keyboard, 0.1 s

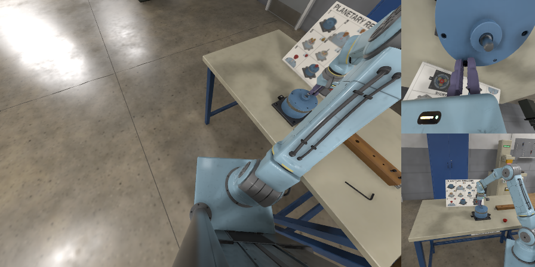R 514 467 435, 0 100 1, -93 -1 36, 9. Camera 1429, 0 90 43, 100 0 0

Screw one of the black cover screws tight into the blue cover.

> d1 w1 e12 x9
